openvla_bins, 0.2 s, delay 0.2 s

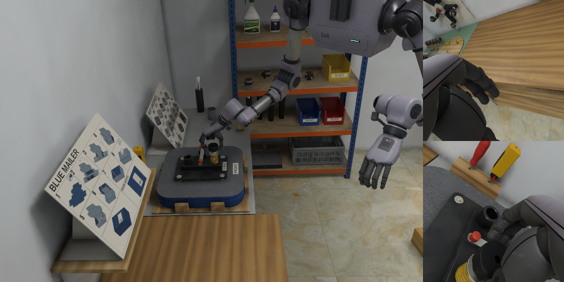R 6 29 1734, 8 84 53, -98 -2 18, 54, tips 15 12 124, 24 81 125, 5 81 125, -11 40 66, -27 38 59. L 491 108 1142, 7 85 53, 74 -40 54, 60, tips 15 -9 125, 24 -85 126, 5 -85 125, -14 -85 122, -36 -85 110. Base. Camera 1143, -7 -85 -52

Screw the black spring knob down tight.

129 128 128 121 59 86 143 128 128 128 128 128 128 128 128 128 128 128 128 128 128 128 128 128 128 128 128 128 159 128 128 128 128 128 128 128 128 128 128 128 128 128 128 128 128 128 128
